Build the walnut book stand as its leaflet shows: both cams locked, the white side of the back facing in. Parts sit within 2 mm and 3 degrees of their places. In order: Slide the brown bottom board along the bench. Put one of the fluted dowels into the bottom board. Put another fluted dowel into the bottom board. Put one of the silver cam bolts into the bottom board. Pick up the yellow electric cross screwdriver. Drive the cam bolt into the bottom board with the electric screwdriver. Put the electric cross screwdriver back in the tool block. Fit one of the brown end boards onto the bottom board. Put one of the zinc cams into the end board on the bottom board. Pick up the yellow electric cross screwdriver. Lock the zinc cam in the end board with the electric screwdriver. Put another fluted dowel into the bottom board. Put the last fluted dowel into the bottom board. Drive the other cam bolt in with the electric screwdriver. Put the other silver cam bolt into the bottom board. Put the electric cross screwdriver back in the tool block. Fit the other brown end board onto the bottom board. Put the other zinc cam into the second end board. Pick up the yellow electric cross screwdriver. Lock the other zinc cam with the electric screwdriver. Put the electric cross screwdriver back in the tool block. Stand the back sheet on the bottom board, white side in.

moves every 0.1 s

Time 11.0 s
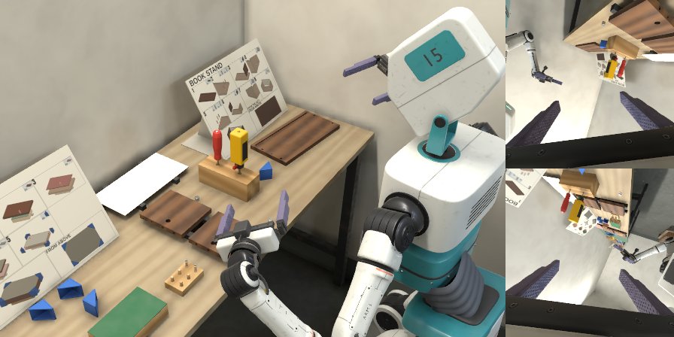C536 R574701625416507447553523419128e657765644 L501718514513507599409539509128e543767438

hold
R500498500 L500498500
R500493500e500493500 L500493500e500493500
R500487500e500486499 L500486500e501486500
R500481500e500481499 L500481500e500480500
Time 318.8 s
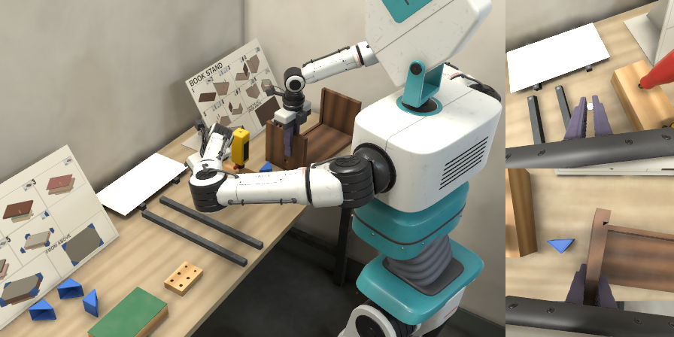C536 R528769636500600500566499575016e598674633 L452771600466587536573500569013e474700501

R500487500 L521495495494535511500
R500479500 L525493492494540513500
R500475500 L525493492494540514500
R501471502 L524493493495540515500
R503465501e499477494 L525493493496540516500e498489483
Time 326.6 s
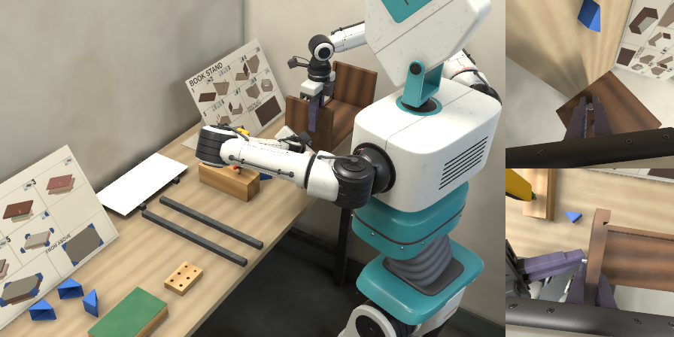C536 R545739627500600500556500583016e617654636 L539749625526544586428449548013e477682518

L499501501
hold
L500501500
L501501499
L502501499
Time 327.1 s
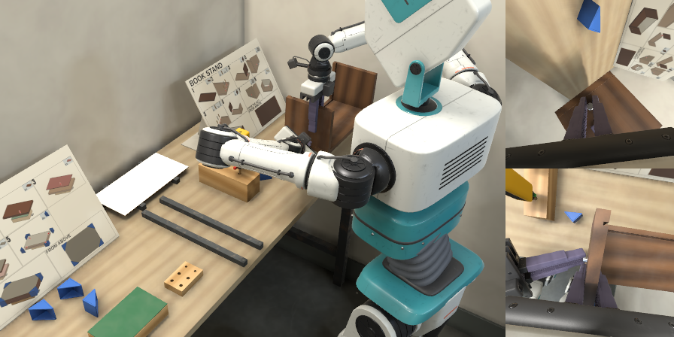C536 R545739627500600500556500583016e617654637 L538749626526544586428449548013e477683518

L502500498
L502500498
L502499498
L502498498
hold
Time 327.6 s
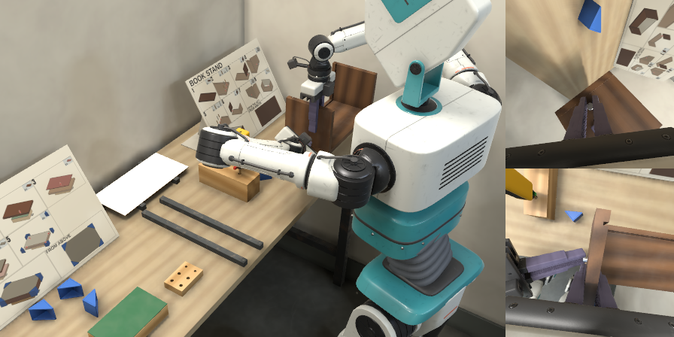C536 R545739627500600499556500583016e617654637 L539749625525544586428449547013e477683519

L502497499
L502498500
L502499502
L502499502
L502499502
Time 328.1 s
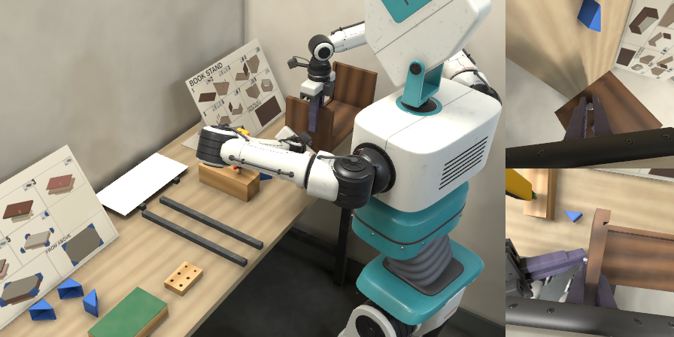C536 R545739627500600500556500583016e617654637 L539749626526544586428449547013e478683519

L502499501
hold
hold
L501499499500501500510
L501499499500501500506
hold
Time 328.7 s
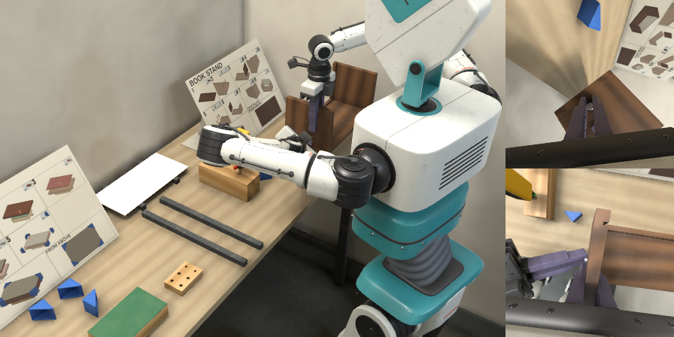C536 R545739627500600500556500583016e617654636 L539749626526544586428449548013e478682519

hold
hold
L497499497
L495500494
L494500492
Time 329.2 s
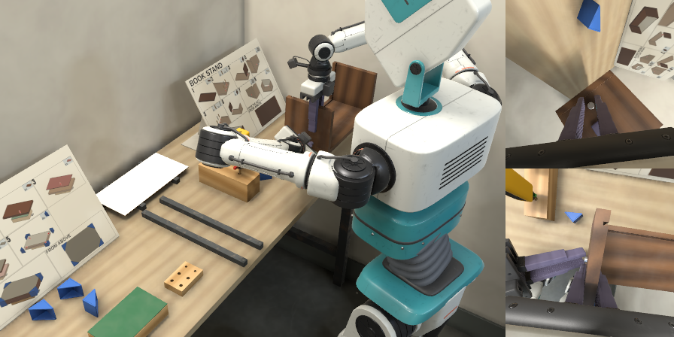C536 R545739627499600500556501583016e618654637 L538749625526544586429449548023e477682518

L494500492
hold
L500500498
hold
L500500499500500500482
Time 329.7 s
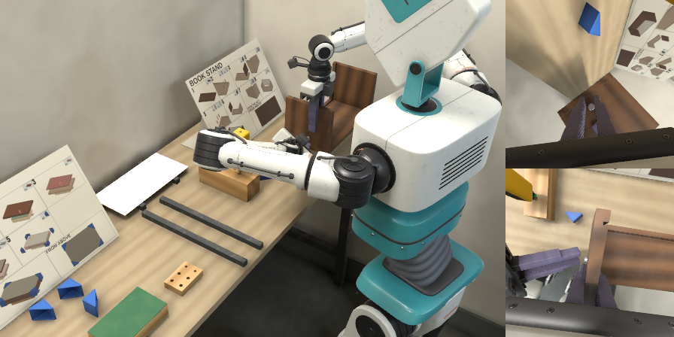C536 R545739627500600500556500583016e618654637 L537749623526544586429449548019e476683515

hold
hold
hold
L501499502
L504499506
L506499507
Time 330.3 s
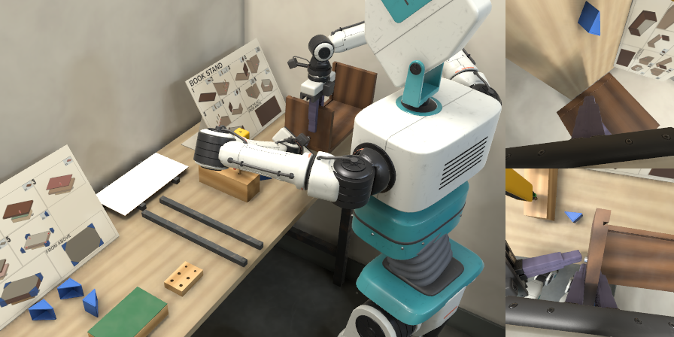C536 R545739627500600500556500583016e617654637 L538749624526544586429449548000e477683517

L505500506
L503500505
L504499504
L503499503
L502499502
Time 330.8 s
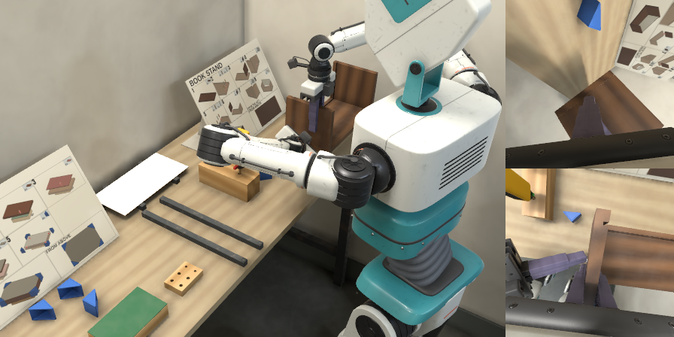C536 R545739627500600501556499583016e617654636 L539749627526544586428449548000e478682520

hold
hold
L492499487
L482498473500499498540
L477493471495492489540
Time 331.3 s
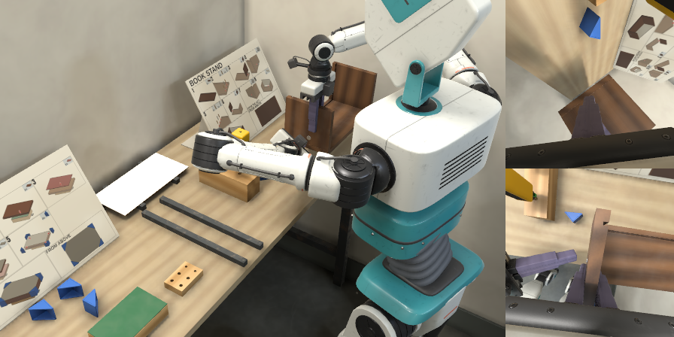C536 R545739627499600500556501583016e618654637 L534749620526545586426452547000e475683513

L479488479489484480540
L483484488486479474540
L486482494485476470540
L488481497485474470540
L488481498486472471525
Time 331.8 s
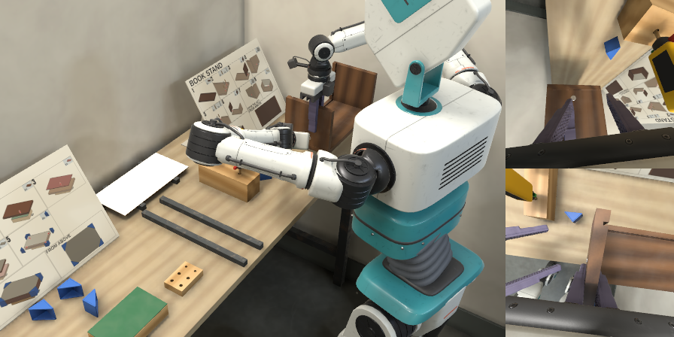C536 R545739627500600500556500583016e618654637 L526739615515555582401508513076e474671505

L488481498487471471500
L488481497489471471500
L488482497491470472500
L488482497492468473500
L487483497494467474500
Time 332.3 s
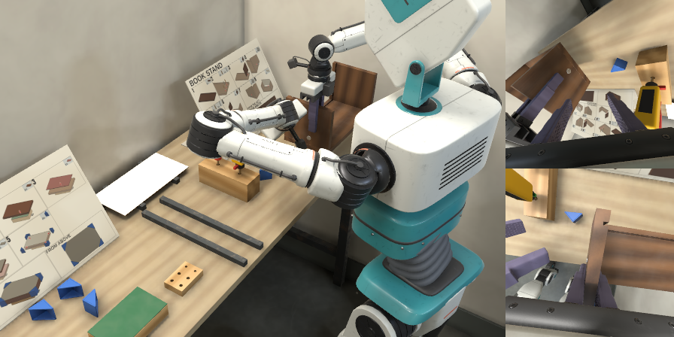C536 R545739627500600500556500583016e618654637 L519729613502565576429555455076e475665504

L487484497496467475500
L487487497497467476500
L487489497497466476500
L487491497498465476500e503497508
L488492497498465476500
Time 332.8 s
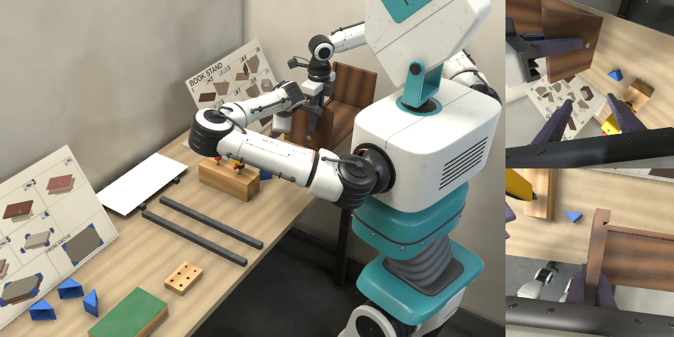C536 R545739627500600500556500583016e618654637 L512723612486571569501569428076e476665506

L488493497499465476500
L488495496500465477500
L488498496500464478500
L489500496500464478500e503499510
L489502496500463478500e503499510
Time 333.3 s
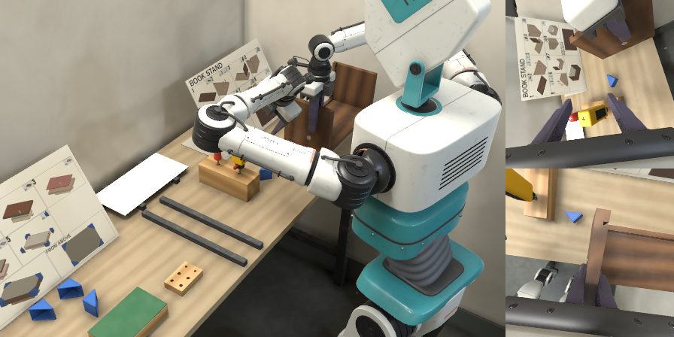C536 R545739627500600500556500583016e618654637 L505722610477580555572553454076e477665511

L489502496501463480500e503501510
L488504496503462482500e503502510
L488504496505461484500e504502511
L488504496506460485500e504503511
L488504496506460487500e504504512
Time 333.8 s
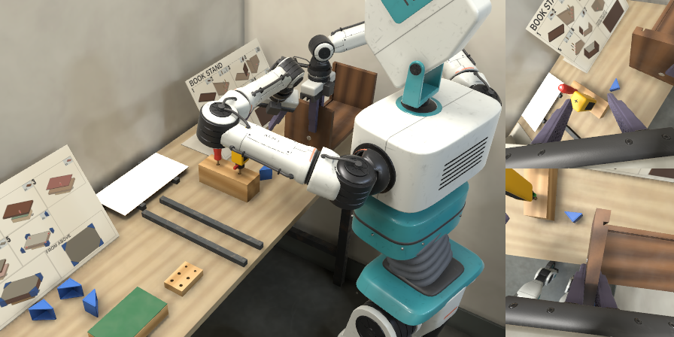C536 R545739627500600500556500583016e618655637 L499724608468585542594525522076e479666516

L488504496507460488500e505503513
L488504496508460489500e504503511
L488504495509460490500e504504510
L489504496510462492500e504505510
L493502497506476495500
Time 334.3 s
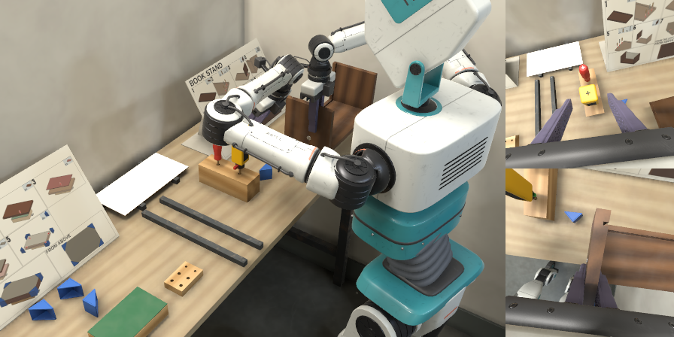C536 R545739627500600500556500583016e618655637 L492726606458586528557501582076e481669522

hold
hold
hold
L496512503
L491525506
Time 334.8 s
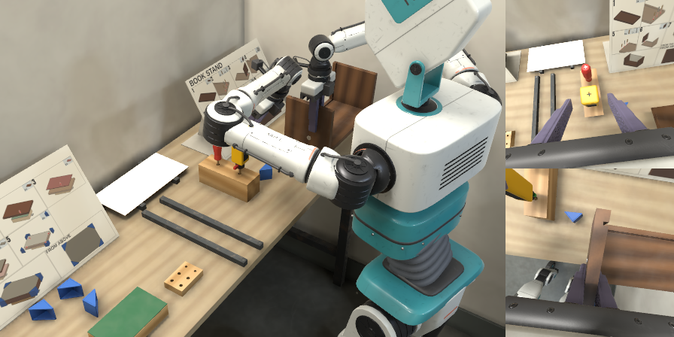C536 R545739627499600500556500583016e618654637 L491730607458587527555500583076e481670523

L490530507
L490528507501500501500
L491524507
L491520506
L491518506e500506501
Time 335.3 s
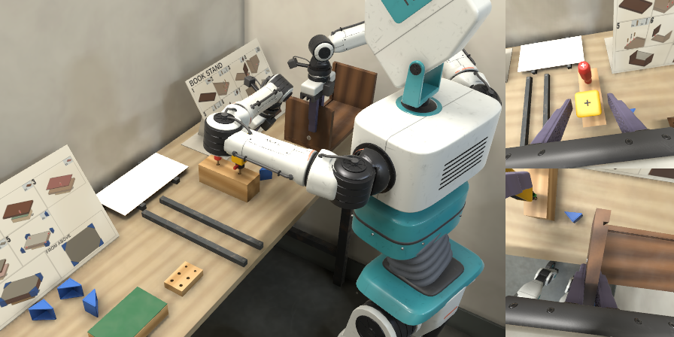C536 R545739627500600500556500583016e618654637 L486744611458586528555500583076e481678525

L492517505
L495510503
hold
hold
L501499499500501500460
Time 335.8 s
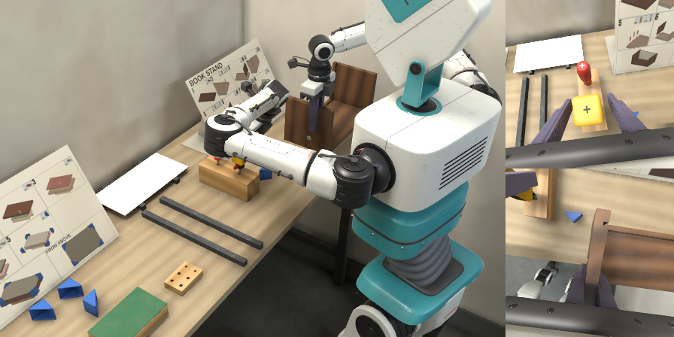C536 R545739627500600500556500583016e618654637 L484748612458586528556500583076e481680525

L500499499500500500460
L500499499500500500460
hold
hold
L500500500501500500460
L500500500501500500460
